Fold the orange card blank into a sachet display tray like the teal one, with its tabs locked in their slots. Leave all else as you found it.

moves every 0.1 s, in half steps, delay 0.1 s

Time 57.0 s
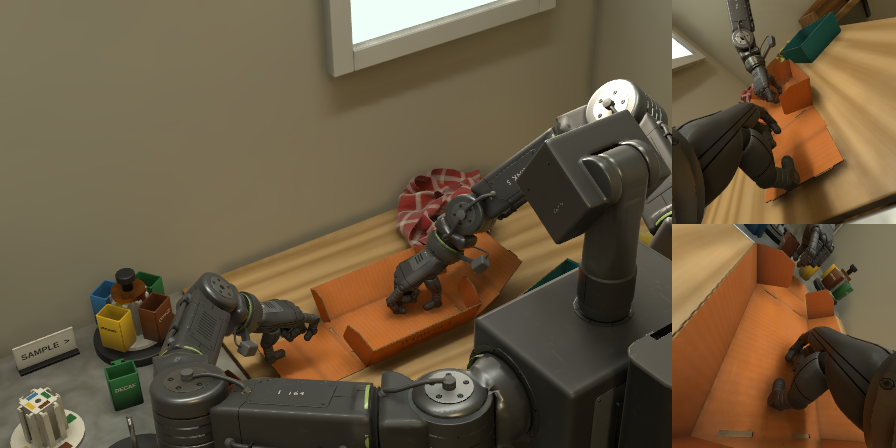C534 R515792620499600500402499481016t514520591i514560591m505536562r492533555l482532550e594701616 L465781585516598512420520443021t512482588i513433591m505464562r492467556l482467550e441727498

Rt501497503 L492554496t501506502
L505536504t500504501
L516518511
Rt502496503i498511505 L525504516e503494513
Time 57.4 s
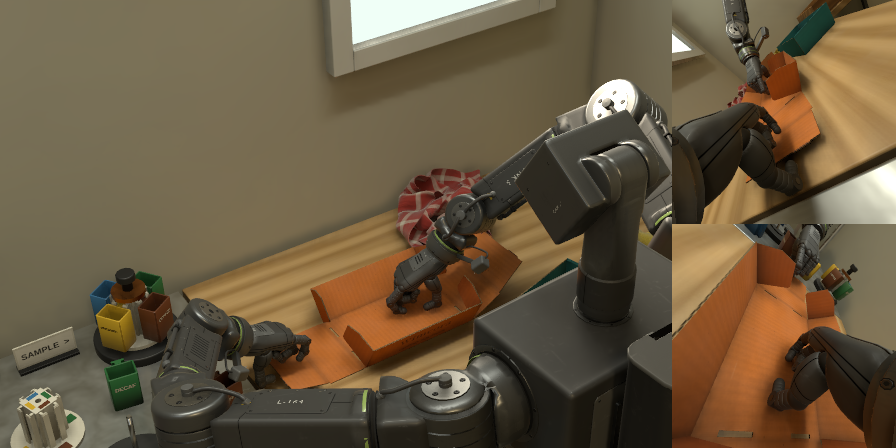C534 R515792620499600500402499481016t513520590i514560591m505536562r492533555l482532550e594701616 L463790584518598512421522443028t513489590i513433591m505464562r492467556l482467550e442732498

L529490518502500499500
L526474518503500498500
Rt502496503i498512505 L524456515504500495500
Rt502495503 L524442515
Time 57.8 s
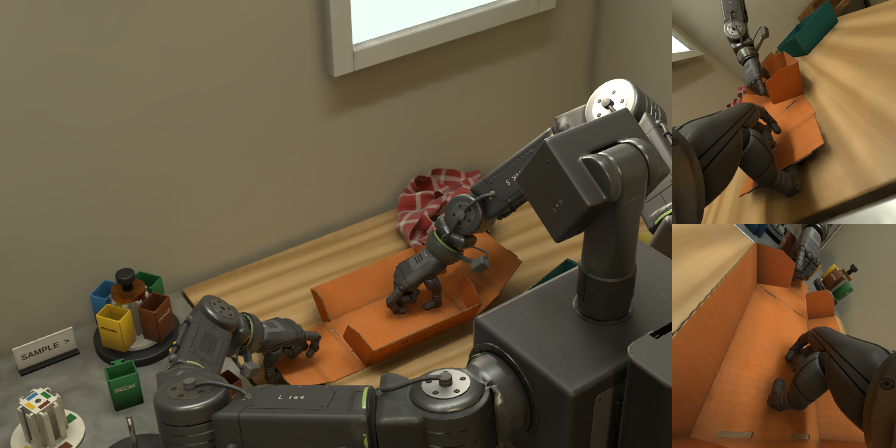C534 R515792620499600500402499481016t514519590i514560591m505536562r492533555l482532550e594701616 L467789586518597513421522443028t513489590i513433591m505464562r492467556l482467550e442731500

L525434516
L533430520
Ri497513505 L541430527e501464522
Rt502495503 L549434531e504460528
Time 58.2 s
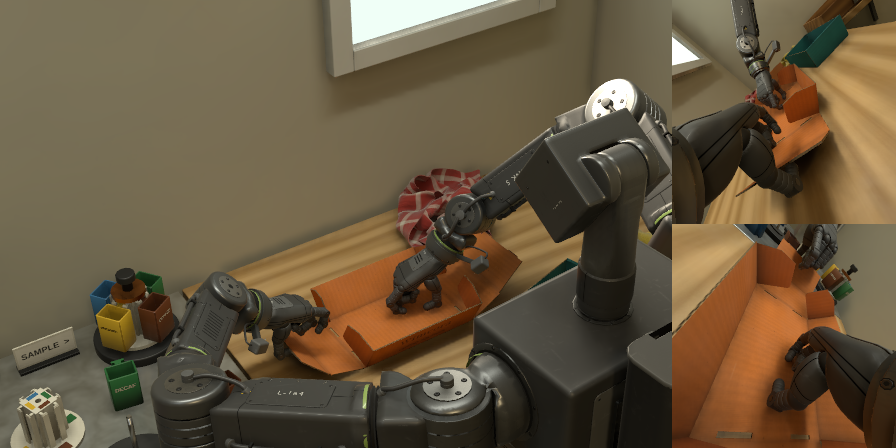C534 R515792620499600500402499481016t514519590i514559591m505536562r492533555l482532550e594701616 L472777590520597514421524443028t513489590i513433591m505464562r492467556l482467550e442725501

Ri497514505 L557444535
Rt502494503 L563454540
Ri497515505 L571464544
L571474544
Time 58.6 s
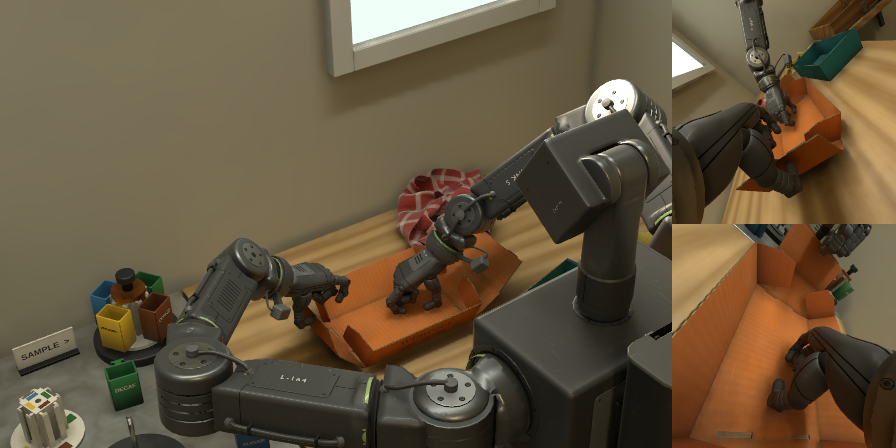C534 R515792620499600500402499481016t514519590i514559591m505536562r492533555l482532550e594701616 L480768595520597514421524443028t513489590i513433591m505464562r492467556l482467550e443721505

L561484536t500499500
L540484525
Rt502493503i497516505 L516478511500500503500e507476515
R502518499500500500500 L498464501496500505500t500499500
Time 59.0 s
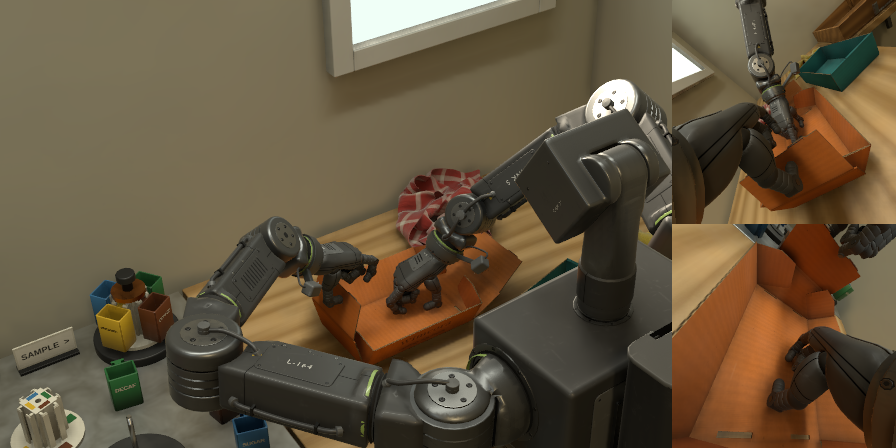C534 R515792620499600500402499481016t514519590i514560591m505536562r492533555l482532550e594701616 L491764601520597514421524444028t513489591i513433591m505464562r492467556l482467550e445719513

R504506499498500504500 L488452494493498510500
R504474499497500512500t502492503i497517504 L493474500488492514500t500498500i500501500r500500499
R507426500494502525500 L510528513485478519500t500495499i500505499m500499499l500500499
R507384502493502530500t499500499i499509500 L527584525483466521500t501490498i501510497m500500497r500500497l500500498
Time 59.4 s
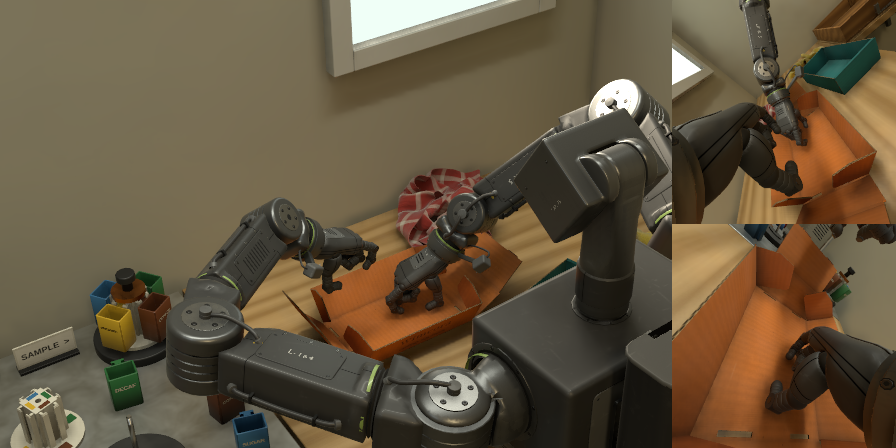C534 R515791620496600499402496481026t515514592i512569595m505536562r492533555l482532550e597702617 L490758601515598511421518442027t513488591i513433591m505464562r492467556l482467550e446712513

R511366504495500526500t499513495i502488497m500500498r499501498l501501498 L540620532483458518500t500499500i500501500m500500501r499500500l500501500e538480572
R524372522498498517500t498502498i501495498m500500501r499500500l501500500 L538630529487462515500t501499501i500501502m500500501
R542384551499496506500i501494497m500500501r500500501 L526622520492472509500l500500501
R558406582499496498500t499494500i501498498l500500501e568506493 L513604510496484505500t500502500i500501500
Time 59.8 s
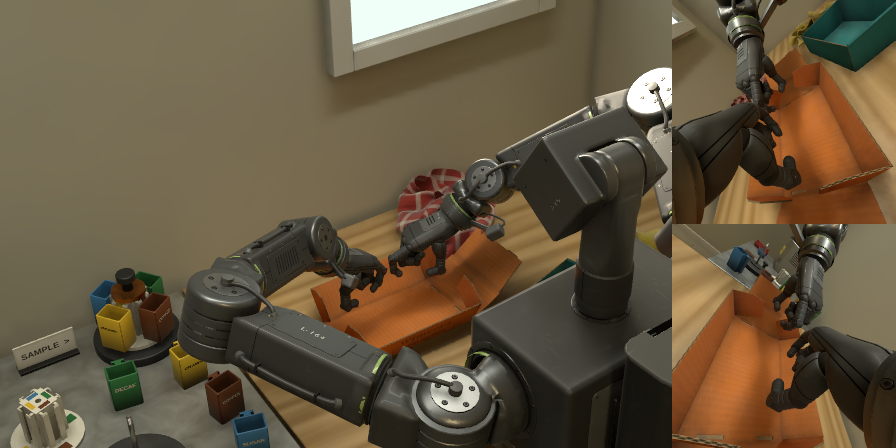C534 R517771621481598497404481481021t514519590i513569593m505536561r491534554l482533549e611697616 L495775606503600502434503425019t513483590i514438591m505464562r491467555l482468550e451709523

R571430602501494494500t499498500i500500501e556528500 L505584504t500495499i501508498m500500499r500499499l501499499
R572460614501492492500t500502499i501497499m500500498r500500498l500501499 L502564499t500499500i500501500m500500501r500499500l501500500
R569482616501490489500t500498500i500499499m501500500r499500500l500501500 L502548499m500500501
R560500618503488488500t500496500i500500499m500500501r500500501l500500501 L500532497r500500501
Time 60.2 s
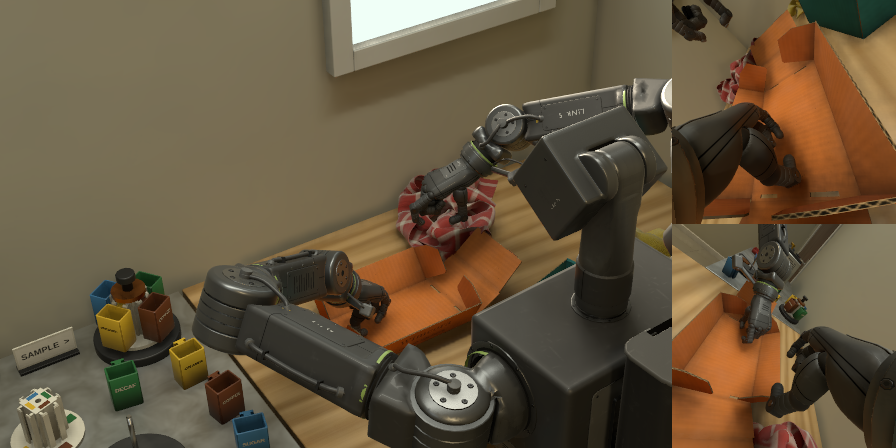C534 R527757637483598496404482478025t513515590i513568592m505536562r492534555l482533550e621699615 L496791607500600500439500421015t514480590i514443591m505464562r491466555l482467550e454713529

R552512624505484484500m500500501r500500501l500499501 Lt500501501i499497501
R538518605506486485500 Li499496502
R520514565504490489500
Li499496503
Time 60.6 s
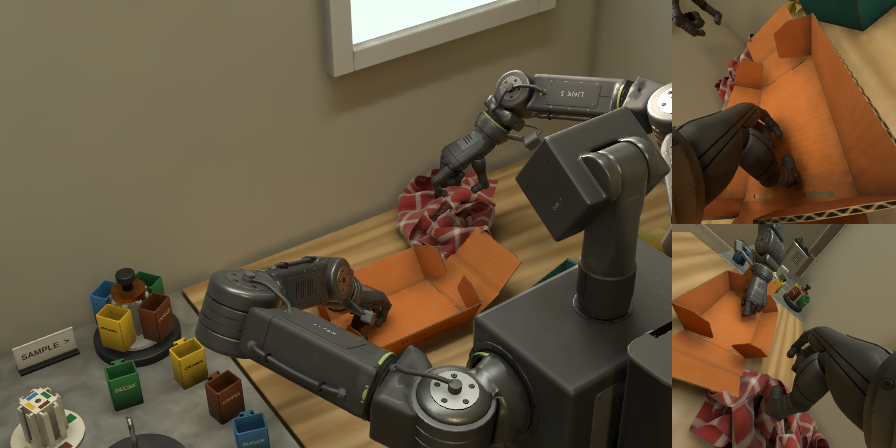C534 R537758657491600497405490470028t513511590i513568591m505536563r492534556l482533551e614705617 L496792607500600501440501420016t514481589i514441589m505463563r491466556l482467550e454715529

Lt500502503i499495504
hold
R498502501 Lt500503504i499494505
L500520497
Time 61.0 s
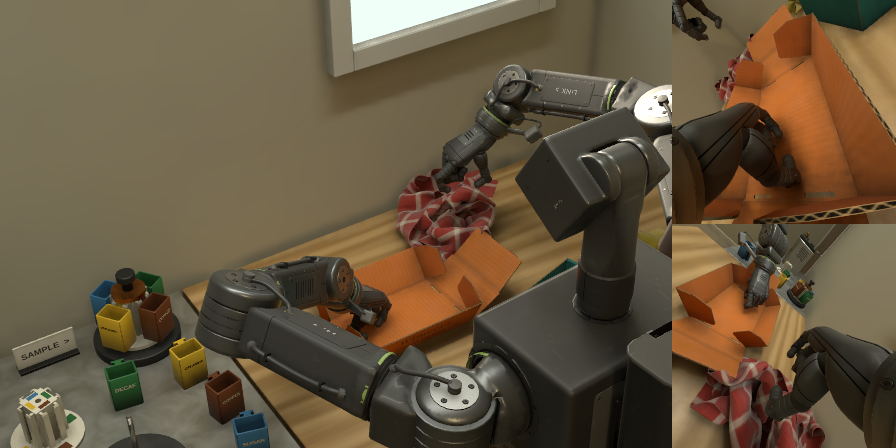C534 R539759661493600498406493468028t513511590i513568591m505536563r492533556l482532551e612706618 L496792607500600501440501420016t514481589i514442590m505463563r491466556l482467550e454715529

Lt500503504i499493505
Rt500499503i500503504m500500503 Li498492505
Rt503493510i501509511m499504519 Lt500504504
Rt500487512i502516512m499524536 Li498491505
Rt498483509i504517507m500544536 Lt500504504i498490505
Rt499487504i505508503m501543522 Li498489505
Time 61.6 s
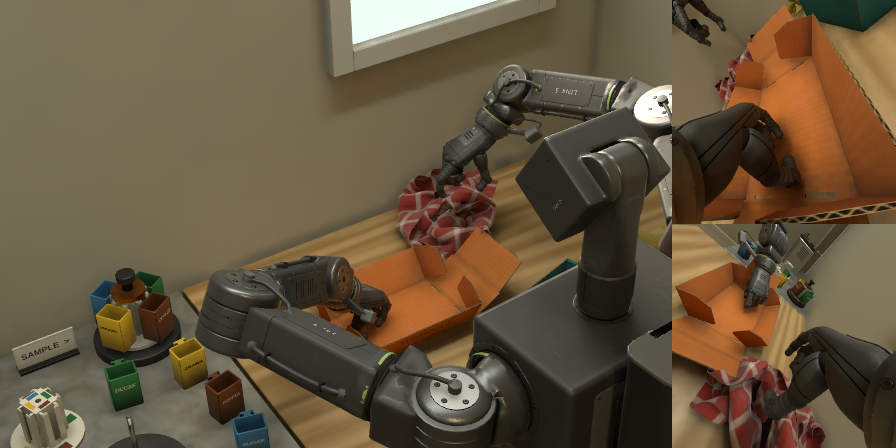C534 R539759661493600498405493468044t515504600i514579602m504541584r492533556l482532551e611706618 L496792607500600501440501420016t514481590i514442590m505463563r491466556l482467550e454715529

Rt500492500i505503500m501528506
Rt500497499i503501500m501515500 Lt500505504i498488505
hold
Rt499501500i500499500m500500499 Li498487505
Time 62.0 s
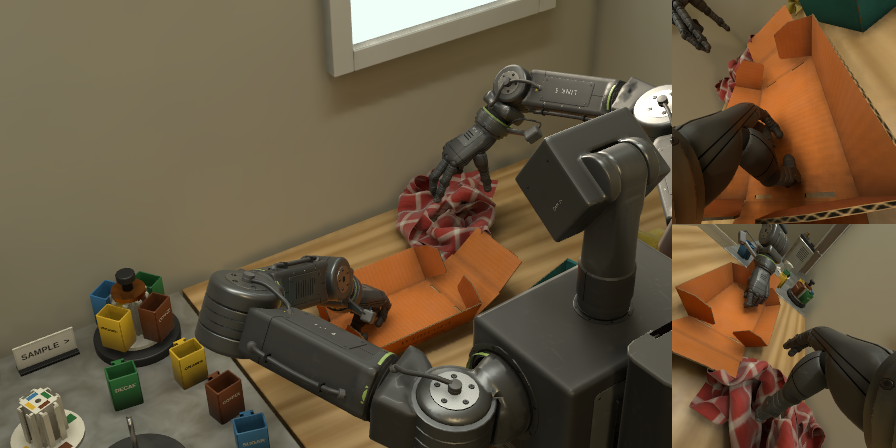C534 R539759661493600498405493468081t513490603i520589604m505588605r492533556l482532551e611706618 L496792607500600501439501420015t514481590i514442591m505463563r491466556l482467550e454715529

R498506497499498498500t499506501i500495501m500495500 Lt500506505
R494512489502492496500t500506501i500494501m500495500 Li498486505
R491520485502488493500t500507501i500494500m500494500 Li497486505
R489526483502486493500t500507501i500497500m500497500l500500499 Lt500507504
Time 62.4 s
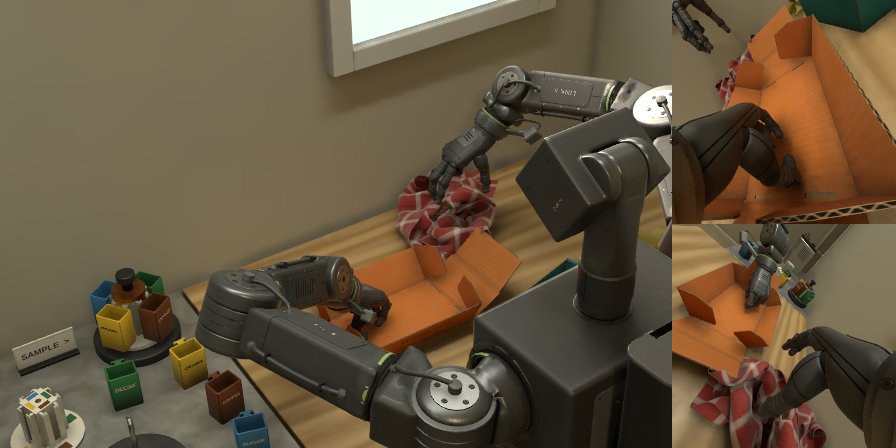C534 R538759660494600498406494467077t513495604i520584605m505584605r492533556l482532551e611706618 L496792607500600501439501420016t514481590i514441591m505463563r491466556l482467550e454715529

R491530485502488493500t500515501i500494501m500493500r500500498l501500498 Li497486504
R493532488502490493500t500503500i500496500m500496500r500501500l501500500
R494534489502492496500t500501499i500496500m500495500 Lt500508504
R494536489500494497500t500498499i500497499m500497500r500500501l500500501
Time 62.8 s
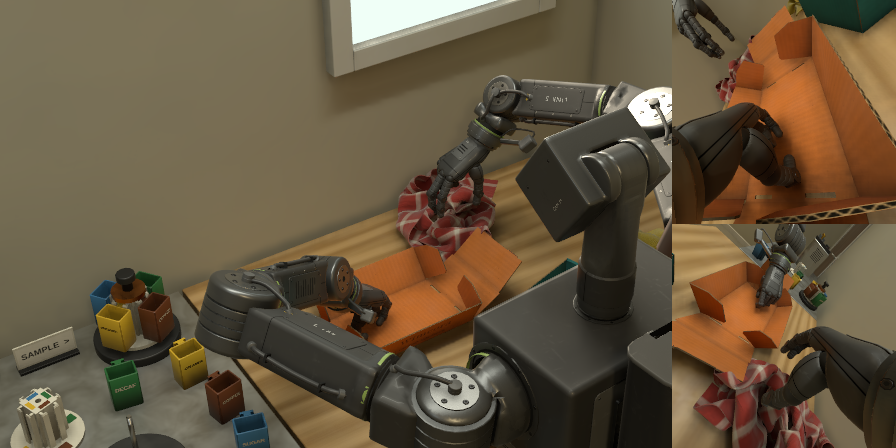C534 R537765657499600500409499459060t513505605i520577606m505577605r492534555l483532550e608708618 L496792607500600501439501420017t514481591i514439591m505463563r491466556l482467550e454715529

R495542491t500502500i500496500m500495500
R497550492502498499500t500507500r500500499l500500499
R498554494t501516499i500493500m500492499r500500497l500500498 Lt500504502i499494503
R499550496t500501500i500499500m500499500r499500500l500501500 Lt500499499i500502500m500500499r500500499l500500499
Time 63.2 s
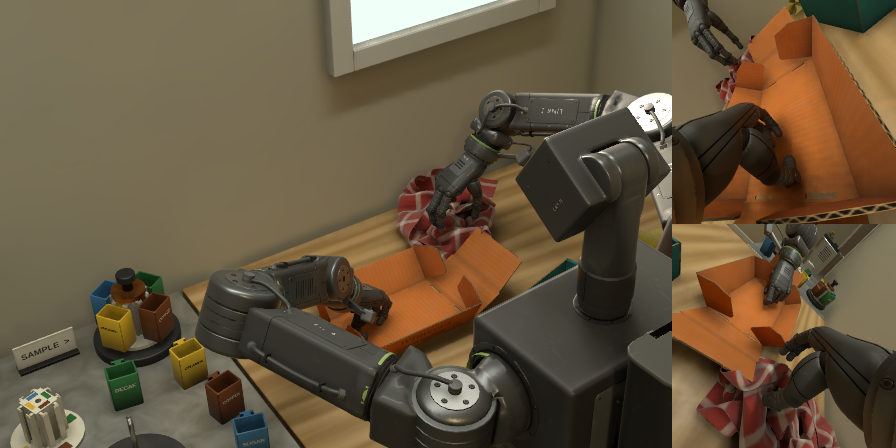C534 R536772655500600500410500457051t513508605i520573605m505572605r492534555l482532550e608711619 L496792607500600501439501420018t514481591i514438591m505463563r491466556l482467550e454715529

R499538496t500507500i500494500m500495500r499500500l500501500 Lt501495499i501506499m500500497r500500497l500500498
R499522498t499498500i500497500m500498501r500500501l500500501 Lt501494499i501507499
Rt500502500i500495500m500495500 Lt501493500i501507500m500500497r500500498l501500498
Rt500507499i500496500 Lm500500497r500500498l501500498
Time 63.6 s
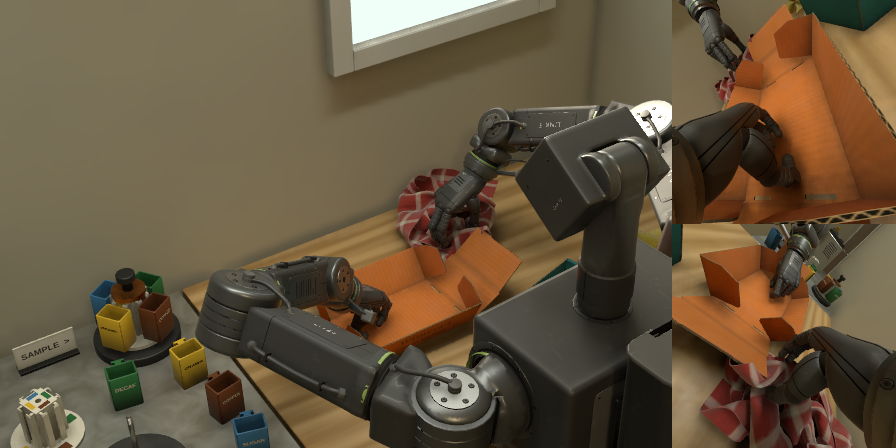C534 R536778655500600500410500457040t513514604i520567605m505568605r491534555l482533550e608713619 L496792608500600501440501420014t514479588i515442589m505463560r491466553l482467548e454715530

Rt501519496i500491499m500491498r500500498l500500498 Lt501499502i500500502r500500498
Rt502527492i499487497m500488496l501500498 Lt500502502i499498502m500500497r500500498l500500498
Rt502524492i499487497m500487496r500500497 Lt500504503i499497503r500499498
Rt501510498i500493499m500493499l501501498 Li499496503l500499499
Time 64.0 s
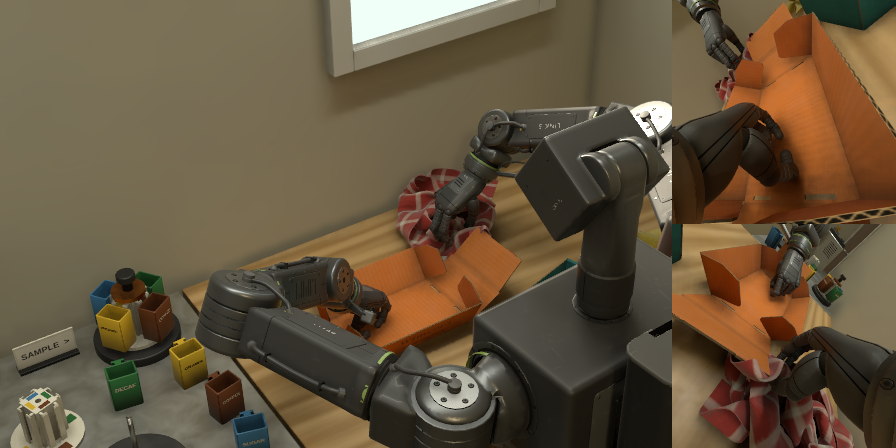C534 R536778655500600500410500457014t513531601i519558604m505558603r492534554l482533548e608713619 L496792608500600501440501420008t514475587i515445588m505463557r492466551l482467546e454715529

Rt500499502r500500498 Lt500505503m500500501r500499500l500499500
Rt499495503i500499501m500499502r500500498l500500498 Lm500500502r500500502l500500501
Rr500500498l500500498 Lt500506503i499495503m500500503l500500502
Rt499495502m500500501r500500498 Lr500500502
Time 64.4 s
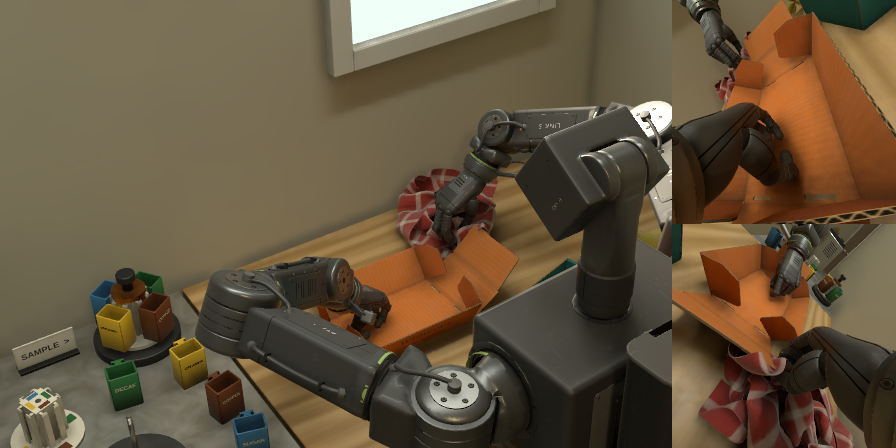C534 R536778655500600500410500457002t514537601i519552604m505552603r492534551l482533546e608713619 L496793608500600501440501420009t514475587i515445588m505463557r492466551l482466546e454715529

Rt500500501i500498500m500498500r500500498l500501498 Lm500500502r500500502l500500502
Rt500500501m500499500r500501498 Lm500500502
Rt501509497i500495498m500495498r500501499
Rt502518491i499490496m499490496r500501500 Lr500500501
Rt503520489i499489496m499489495r500501499 Lm500500501
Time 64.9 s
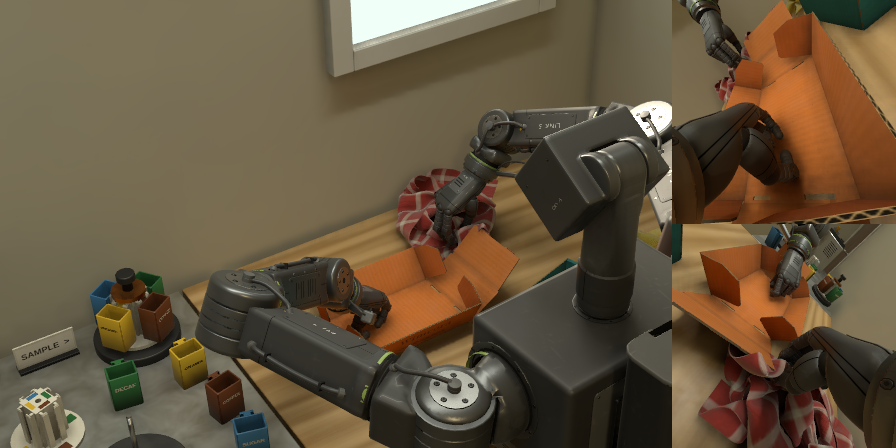C534 R536778655500600500410500457000t514537602i519549604m505549603r492535548l482534544e608713619 L496793608500600501439501420009t514476587i515445588m505464560r492466554l482466548e454715529

Rl500501499 Ll501501501
Rt503520489i498488496
Rt503521489m500490496r500501499
Rm500489496
Rt503522488i498487495m500489495
R501494504m499488494
R503486510t503523488
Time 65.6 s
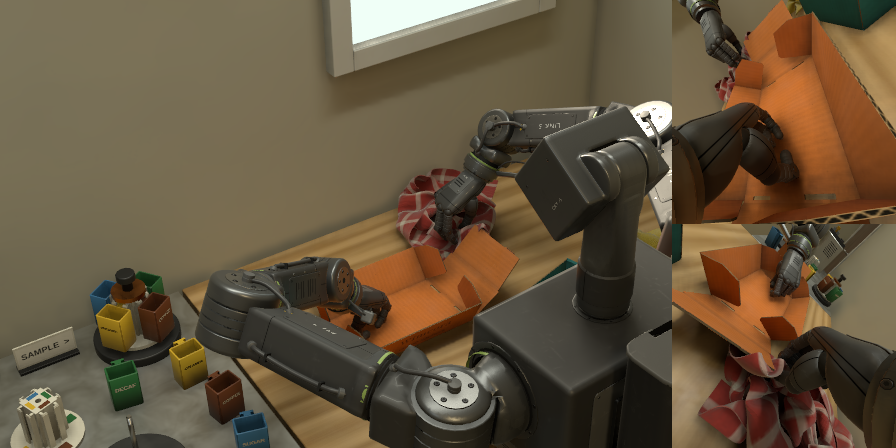C534 R536778655500600500410500457000t514536602i520549604m505548604r492536547l482535543e608713619 L496793608500600501439501420009t514476587i515445588m505464561r492466554l482467549e454715529

R501482522
R500480530
R498482540500502500500i497486494m502493496
R495486546500504500500
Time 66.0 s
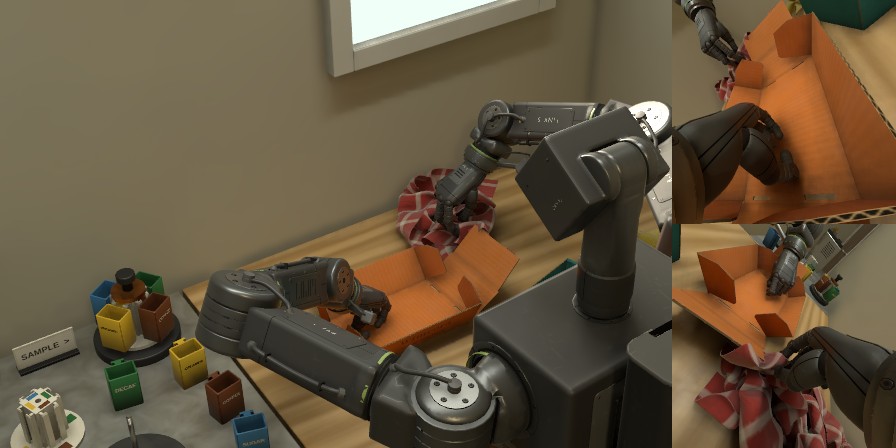C534 R537775660500600500410500457000t514539602i520549605m503544602r492536547l482535543e604714619 L496793608500600501440501420009t514476587i515445588m505464561r492466554l482467549e454715529

R492490552500506500500t502521488
R489492554500506500500m499492496
R494504545496508498500e402540487 Le502510503
R495504536498508497500e397540481
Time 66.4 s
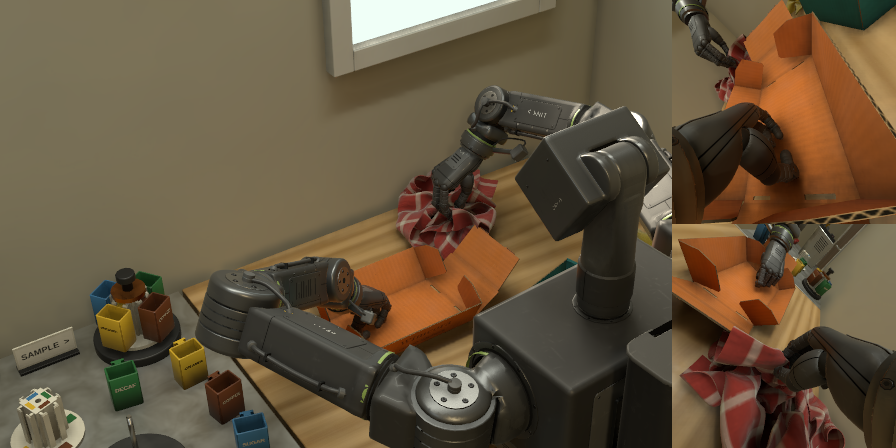C534 R536774668499600499408499460000t515539602i519550605m504544602r492536547l482535543e596717619 L496793608500600501440501420009t514476587i515445588m505464561r492466554l482467549e454715529

R492492526504504499500i498485494
hold
R494490505
hold
